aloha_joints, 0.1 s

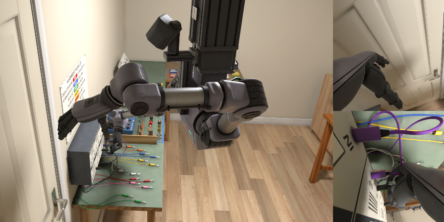R joints 8 45 49 99 -78 107, 410 -515 938, 74 65 -16, -39 23 -89, 0, tips 14 42 106, 22 56 111, 5 45 63, -12 43 56, -28 40 51. L joints 0 138 86 -22 50 164, 500 368 1619, 13 -18 -98, -98 15 -16, 96, tips 15 12 123, 26 -105 124, 5 -106 125, -16 -106 122, -40 -102 103. Torso joints 654. Base. Camera 481 1175 2103, -22 -86 -47, -97 23 4
[0.000, 2.402, 1.498, -0.387, 0.873, 2.858, 1.00, 0.015, 0.012, 0.123, 0.026, -0.105, 0.124, 0.005, -0.106, 0.125, -0.016, -0.106, 0.122, -0.040, -0.102, 0.103, 0.143, 0.794, 0.850, 1.728, -1.353, 1.873, 0.00, 0.014, 0.042, 0.106, 0.022, 0.056, 0.111, 0.005, 0.045, 0.063, -0.012, 0.043, 0.056, -0.028, 0.040, 0.051, 0.654, 0.000, 0.000, 0.000]

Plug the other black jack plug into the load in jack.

[-0.006, 2.408, 1.493, -0.375, 0.868, 2.852, 1.00, 0.015, 0.012, 0.123, 0.026, -0.105, 0.124, 0.005, -0.106, 0.125, -0.016, -0.106, 0.122, -0.040, -0.102, 0.103, 0.199, 0.784, 0.818, 1.703, -1.362, 1.862, 0.00, 0.017, 0.050, 0.102, 0.020, 0.039, 0.101, 0.005, 0.045, 0.063, -0.012, 0.042, 0.056, -0.028, 0.040, 0.051, 0.655, 0.000, 0.000, 0.000]
